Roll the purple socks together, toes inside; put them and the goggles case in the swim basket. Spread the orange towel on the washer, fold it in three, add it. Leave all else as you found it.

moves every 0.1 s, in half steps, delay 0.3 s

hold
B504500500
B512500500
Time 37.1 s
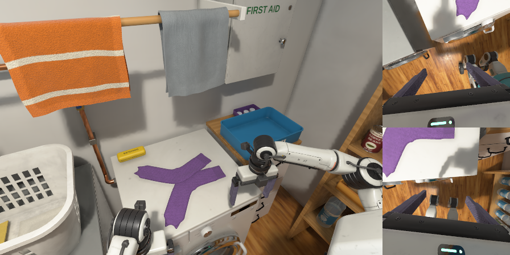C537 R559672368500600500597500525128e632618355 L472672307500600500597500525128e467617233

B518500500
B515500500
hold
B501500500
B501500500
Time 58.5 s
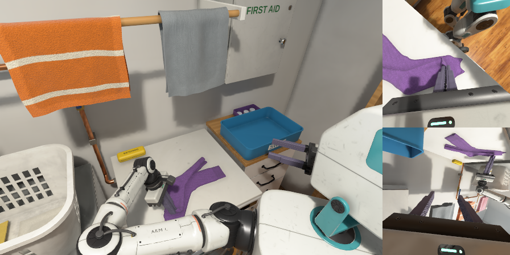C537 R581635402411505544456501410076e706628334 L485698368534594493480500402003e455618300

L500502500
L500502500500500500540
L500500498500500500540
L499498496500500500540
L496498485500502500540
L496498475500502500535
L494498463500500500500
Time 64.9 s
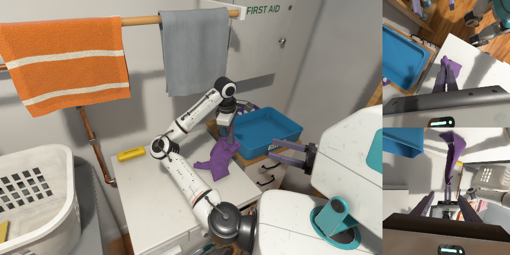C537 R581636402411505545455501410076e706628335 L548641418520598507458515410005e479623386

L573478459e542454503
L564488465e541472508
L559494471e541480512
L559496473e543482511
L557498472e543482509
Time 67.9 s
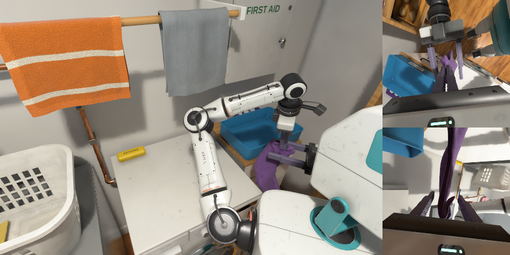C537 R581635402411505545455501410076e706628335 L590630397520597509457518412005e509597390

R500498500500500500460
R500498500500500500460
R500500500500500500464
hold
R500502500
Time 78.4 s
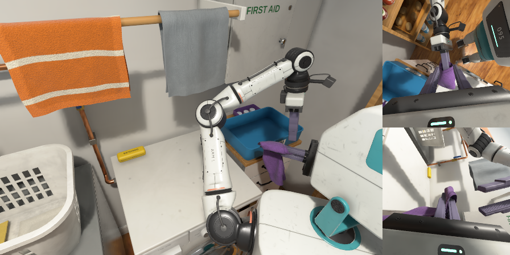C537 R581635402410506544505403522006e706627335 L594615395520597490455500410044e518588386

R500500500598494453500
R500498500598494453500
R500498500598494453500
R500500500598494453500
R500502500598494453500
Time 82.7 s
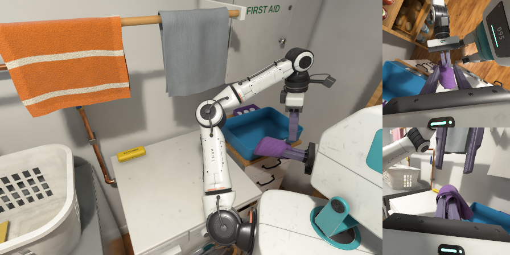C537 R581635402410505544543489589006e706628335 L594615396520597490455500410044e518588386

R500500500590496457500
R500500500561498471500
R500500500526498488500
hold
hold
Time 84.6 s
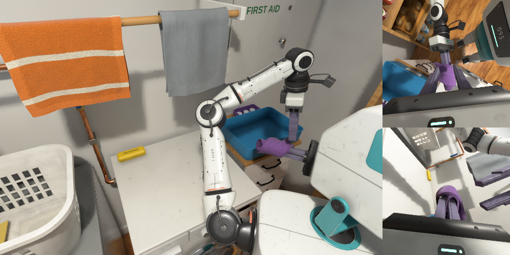C537 R580636402410506544516412544006e706628335 L594615396521597490455500410044e518588386

R457566528492498487500 L482570536464504500500e506556529
R458568526494498485500 L476572535464504500500e508554526
R458568524497496483500 L471576530464504498500e504560525
R458568522497496483500 L468582521468504499500e498566524
R461568518497498483500 L468590509474504496500e477564515
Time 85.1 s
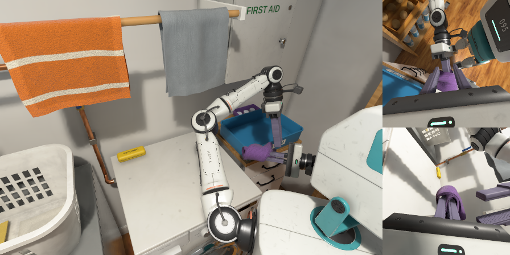C537 R568654411411519540505414551006e695626348 L588635406523590462455475414044e514603394

R461568516499498482500 L468598499483502491500
R461568516501498480500 L469600491492500487500
R461568516501496480500 L472600486499498482500
R463570517503496480500 L474600484503496480500e422558480
R465564515503496480500 L478594482505496483500e431546475
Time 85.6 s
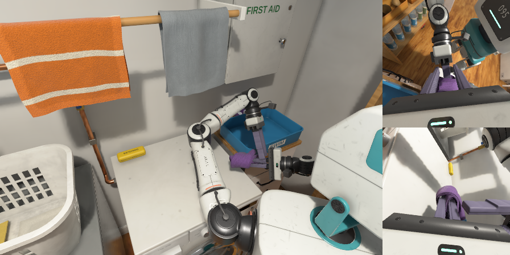C537 R557672417413534537490416554006e680625358 L580659409525577441451458424044e510620399

R478540509502498486500 L488558488504498488500
L497518495
hold
hold
hold
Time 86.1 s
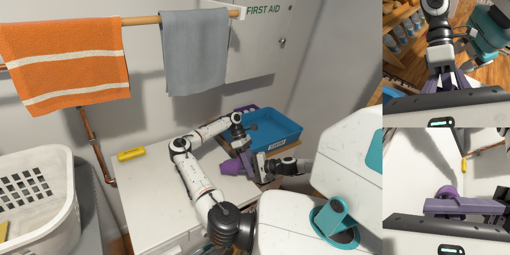C537 R548687420418546535477418552006e663623365 L574680405537573443447466422044e493634395

hold
R500500500500500500510 L500500500500500500481
R502502500500500500506 L498502502
R502502502
hold
R502500502
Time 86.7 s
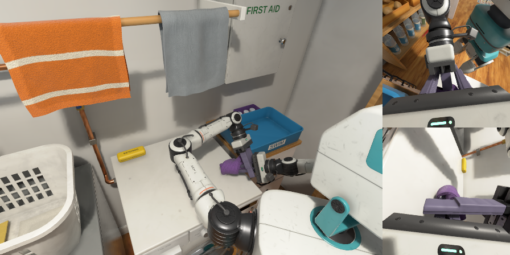C537 R549687420418545536477418552006e663623365 L575680405537573443447466422044e493634395

L500498498
hold
hold
R500500500
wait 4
R500500502500500500505 L485508506
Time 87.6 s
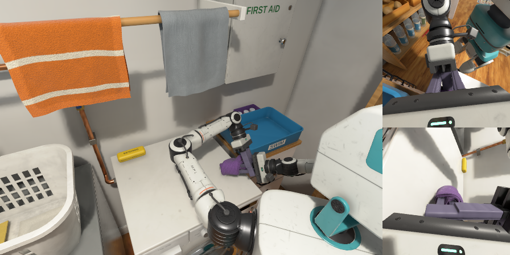C537 R549687420419546536477418552012e664623365 L574680406537573443447466422026e493635395

L468518513
L457524518
L455526519
R506496499 L456524520
L456526520
L455526519
L454526521e489500494
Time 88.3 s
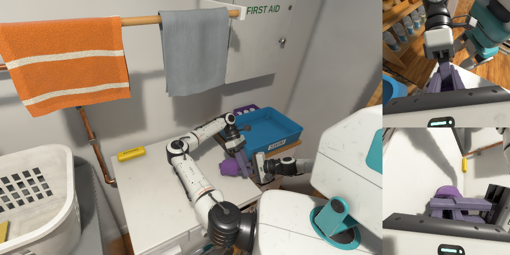C537 R548687420419546536476418552016e663623365 L568684409537573443447467422026e490636393

L454526521
L456524520
L470518513
hold
hold
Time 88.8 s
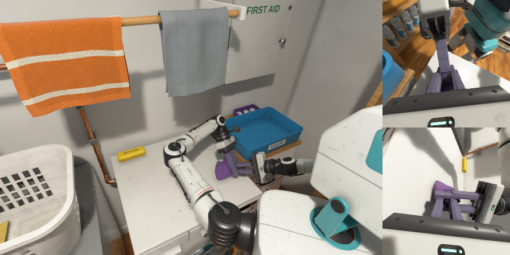C537 R548687421419546536477418552017e663623365 L558690413537573443447467422026e487638392

hold
hold
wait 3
R535492495491506507500 L484466522500500500540
R573484489481514515500 L472434540502500502540
R593482488477520517500 L474434536509498505540
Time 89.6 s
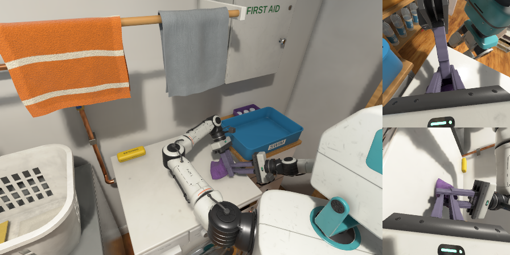C537 R549687420419546536477418552017e664623365 L554692415537573443447466422025e486638391

R596486484477520517500 L478454527517496511540
R579476474479516519500 L484480512524498514540
R579476472479516521500 L491494503530498517540
R578472468479516521500 L496498499533496519540
R575470463481516521500 L494498499533496519540e471476477
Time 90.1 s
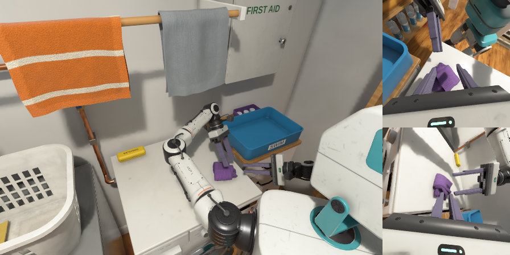C537 R568682416418541540496426567017e681625357 L548680422534580450450470419065e488633392

R571468458481516521500 L492498499532496517521
R570468454480516523500 L494496499532496517500
R566464452482514524500 L494496499531496519500
R563462447484514524500 L494494499531496519500
R560460442484516524500 L494494501529496519500
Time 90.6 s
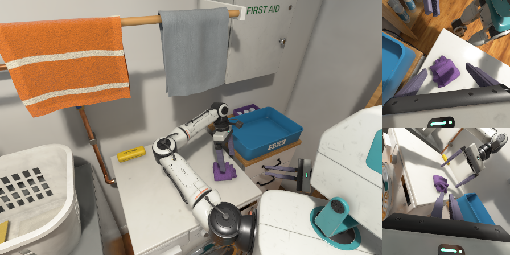C537 R588674406417532546521441578017e703629339 L546679422520596479456489411126e480627386

R553462444486516522500 L492494501528496516500
R532476464492508515500 L496496499519498511500
R510492487497502506500
L500502502
hold
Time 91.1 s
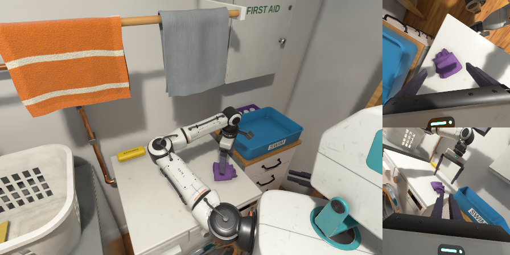C537 R604664392419521555543459580017e717633312 L545677422504600507460508409126e477624383

L500502500500498500476
L500512500500486500500
L498524500500474500500
L498530500500468500500
L500532500500468500500e498502500
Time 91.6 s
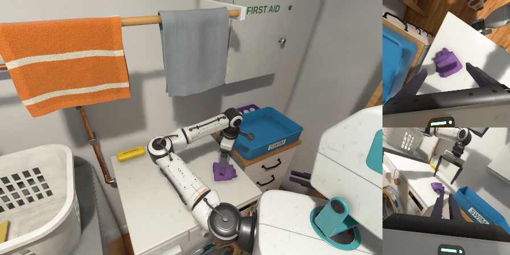C537 R605664391419521555544460580017e717633309 L545678422503600508462509408126e477624383

L500534500500474500500
L500538500500482498500
L500546500
L500550500500498500500
L500550500
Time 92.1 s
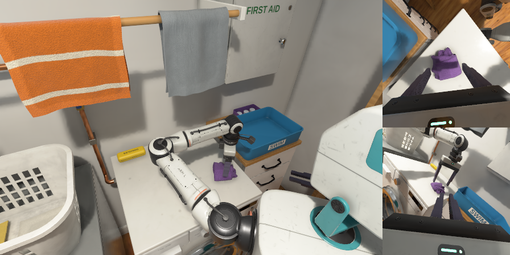C537 R605664391419521555544460580017e717633309 L545686422501600509487509401102e477625384

L500548498
L500530500
hold
L500500500
hold
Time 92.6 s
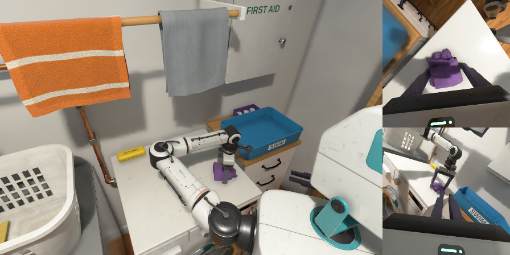C537 R605664391419521555544460580017e717633309 L545699422501600509490509401102e476630384

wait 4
L498500500498500500460
L498502500498500500460
L498502500500500500460
L498502502
L498502502500500500460
L498502500500500500490
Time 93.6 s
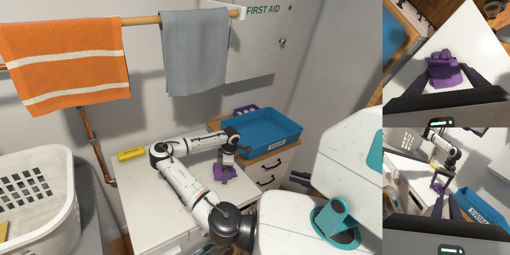C537 R605664391419521555544460580017e717633309 L544700422501600508490508401102e476631384

L498502498500500500490
L500502500500500500490
L502500500500500500490
L502500500500500500490
L502500500500500500490
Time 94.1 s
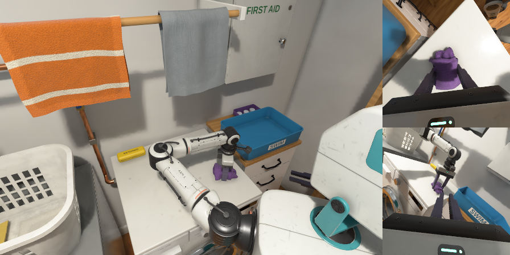C537 R605664391419521555544460580017e717633309 L544700422501600509490509401054e476631384

L502500500500500500490
L500500500500500500490
L500500500500500500490
L500500500500500500490
L500502498500500500490
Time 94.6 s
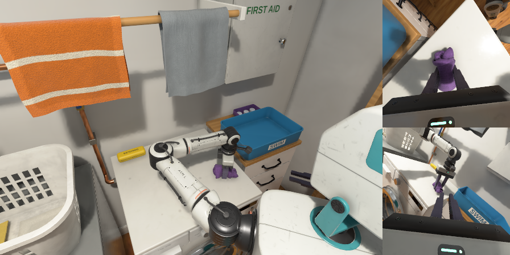C537 R605664391419521555544460580017e717633309 L544700422501600509490509401042e476631384

hold
hold
L500500500498500500493
hold
hold
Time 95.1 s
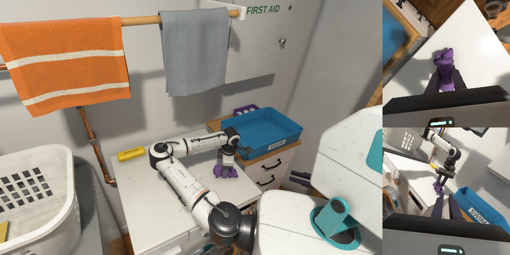C537 R605664391419521555544460580017e717633309 L544700422501600509490509401023e476631384

L500502500
L500498500
L500478502
L501454504
L503442505500500500505e504474501
L502444502
